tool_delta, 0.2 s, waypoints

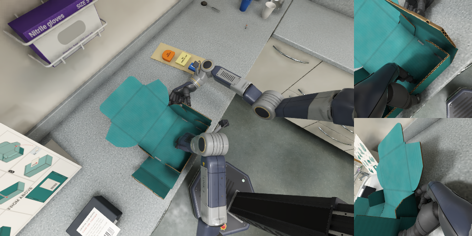R 42 650 337, -18 22 -96, -88 39 25, 59, tips 15 -7 123, 15 90 125, 6 43 74, -10 40 66, -21 39 59. L 109 664 150, 24 95 -22, 69 -33 -65, 35, tips 17 -32 125, 20 -75 129, 4 -89 125, -12 -98 122, -28 -99 105. Base. Camera 694, 6 91 40, 100 -6 0

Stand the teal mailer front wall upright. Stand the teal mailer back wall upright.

R503491505500496484469t501530502i502476499m500500497r500500497l500501498 L499494507497500500465t502469485i500526490m500530497r500511500l501511504 B500500500
